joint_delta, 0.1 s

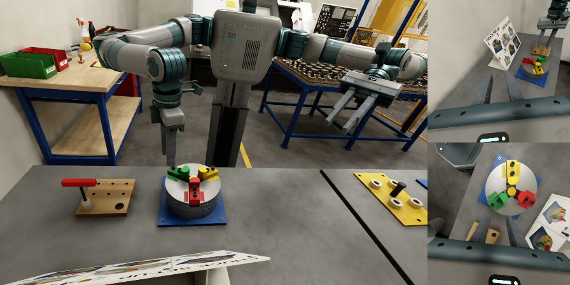R joints 80 31 -76 86 -99 97 -68, 681 -184 183, 0 1 -100, 86 51 1, 42. L joints 87 69 -80 119 -96 40 10, 658 247 353, 61 -57 -54, -68 -73 0, 32. Torso joints 823. Base. Camera 1147 -50 567, -83 -2 -56, -10 99 12

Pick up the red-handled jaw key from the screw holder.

R506532505433499495457500 B500500500
